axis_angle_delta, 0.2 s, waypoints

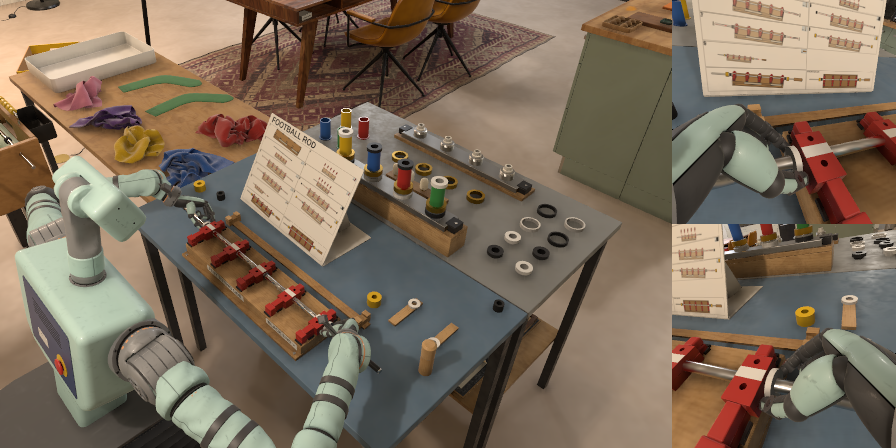R 474 -266 40, -10 79 -61, 98 -1 -17, 16, tips 12 19 105, 13 56 105, 6 38 53. L 473 266 42, -11 -78 -62, -98 0 18, 15, tips 12 -19 104, 13 -56 105, 5 -38 53. Base. Camera -116 -912 1089, 53 56 -64, 73 -69 0

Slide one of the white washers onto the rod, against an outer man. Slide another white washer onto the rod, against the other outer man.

right position: 0.0 0.0 0.0; rotation: 0.93 -0.33 -0.16 0.1; gripper: 0.1; thumb: 0.2 0.9 -0.2; index: 0.1 -0.9 -0.2
left position: 0.0 0.0 0.0; rotation: -0.59 -0.81 -0.01 0.1; gripper: 0.0; thumb: 0.1 -0.9 -0.2; index: 0.1 0.8 -0.2; middle: 0.0 0.0 0.1
base: 0.0 0.0 0.0
